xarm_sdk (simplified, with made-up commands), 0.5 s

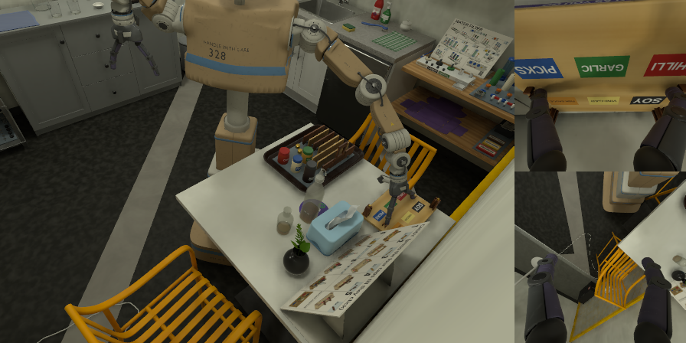R 338 -275 1406, 0 0 -100, 0 100 0, 126, tips 0 -74 146, 0 74 147. L 381 735 977, 28 33 -90, -77 64 -1, 126, tips 0 98 129, 0 -89 140. Base. Camera 1228 248 1947, -69 -7 -72, -17 98 6
right.set_servo_cartesian([337.8, -274.8, 1406.4, 180.0, 0.2, -180.0])
right.set_gripper_position(850)
right.move_thumb(0.0, -74.4, 146.1)
right.move_index(0.0, 73.7, 146.7)
left.set_servo_cartesian([380.7, 735.1, 977.5, -179.6, 25.8, -129.3])
left.set_gripper_position(850)
left.move_thumb(0.0, 98.1, 128.6)
left.move_index(0.0, -89.3, 139.6)
base.move(0.0, 0.0, 0.0)

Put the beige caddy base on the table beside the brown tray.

right.set_servo_cartesian([336.5, -277.5, 1406.2, 180.0, 0.2, -180.0])
right.move_index(0.0, 73.6, 146.8)
left.set_servo_cartesian([382.6, 727.4, 1075.7, -179.7, 25.8, -129.2])
left.move_thumb(0.0, 119.2, 106.0)
left.move_index(0.0, -122.4, 102.5)
base.move(-0.1, 0.0, 0.0)
